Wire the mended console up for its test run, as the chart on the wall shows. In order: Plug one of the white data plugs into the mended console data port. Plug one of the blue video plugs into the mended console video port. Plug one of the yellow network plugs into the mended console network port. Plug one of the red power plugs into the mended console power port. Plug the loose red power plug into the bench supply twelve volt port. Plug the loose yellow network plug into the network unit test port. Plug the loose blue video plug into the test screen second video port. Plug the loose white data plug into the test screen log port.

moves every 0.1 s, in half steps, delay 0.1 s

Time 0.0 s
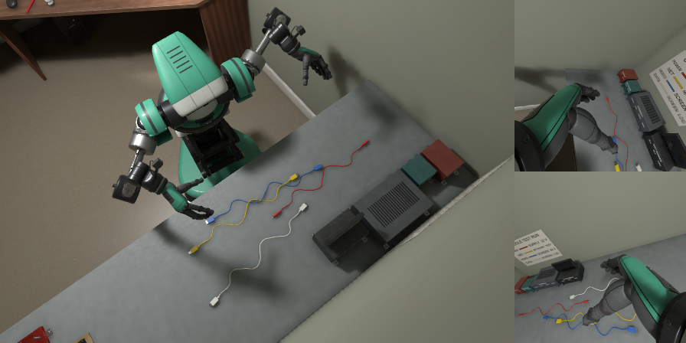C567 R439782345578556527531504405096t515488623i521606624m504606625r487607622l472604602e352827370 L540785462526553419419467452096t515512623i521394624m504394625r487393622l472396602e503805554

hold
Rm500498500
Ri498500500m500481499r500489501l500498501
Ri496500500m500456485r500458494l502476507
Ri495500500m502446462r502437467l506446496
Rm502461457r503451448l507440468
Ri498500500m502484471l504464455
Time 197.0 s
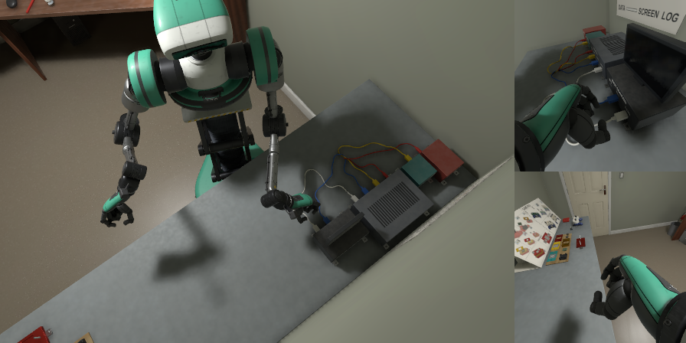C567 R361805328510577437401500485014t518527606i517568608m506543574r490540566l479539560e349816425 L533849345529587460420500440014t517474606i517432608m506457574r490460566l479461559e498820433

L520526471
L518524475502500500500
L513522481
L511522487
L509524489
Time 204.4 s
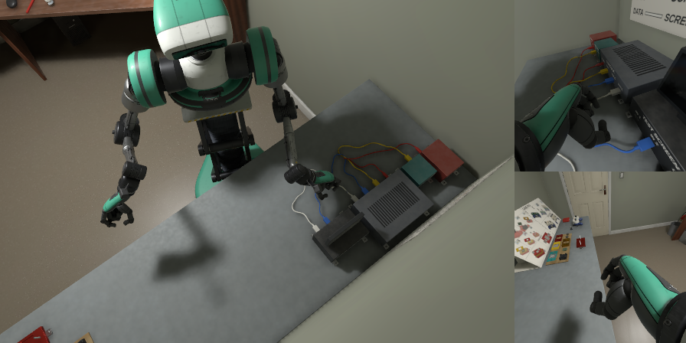C567 R361805328510577437401500485014t518527606i517568608m506543574r490540566l479539560e349816425 L555846370529587461420500440014t517474607i517432608m507457574r490460566l479461559e510825456

L563500546
L557510520e525494516
L542518495
L527520480
L513512483
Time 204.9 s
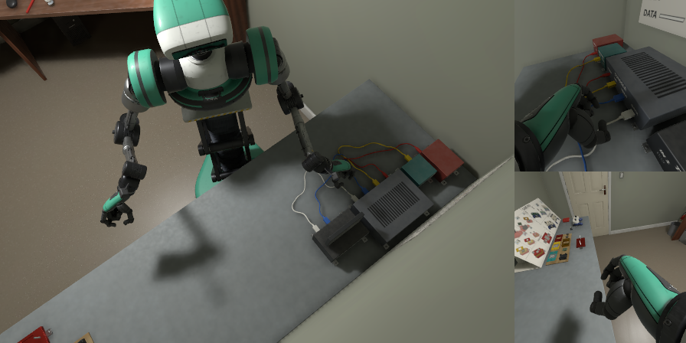C567 R361805328510577437401500485014t518527606i517568608m506543574r490540566l479539560e349816425 L571848378529587461420500440014t517474607i517432608m507457574r490460566l479461559e516824462

hold
L500498500
hold
hold
hold
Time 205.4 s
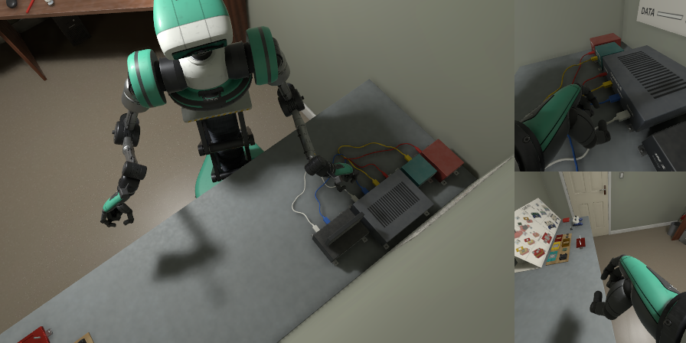C567 R361805328510577437401500485014t518527606i517568608m506543574r490540566l479539560e349816425 L572849377529587461420500440014t517474607i517432608m507457574r490460566l479461559e516824462

hold
L507508488
L516516477
L522522469
L524524470500502500500
L520524475
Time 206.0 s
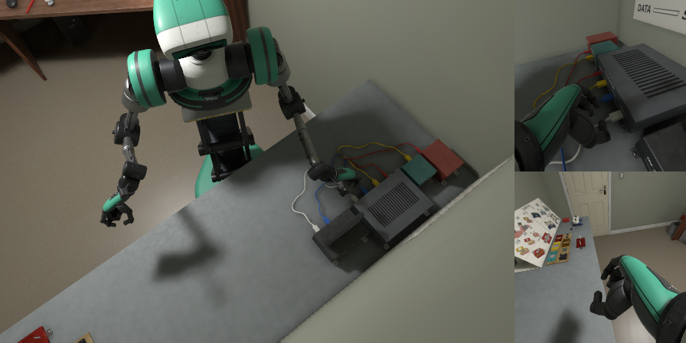C567 R361805328510577437401500485014t518527606i517568608m506543574r490540566l479539560e349816425 L576852372529587461420500440014t517474607i517432608m507457574r490460566l479461559e517824458

L515522481
L511522485
L507524488
L507522490
L507520490
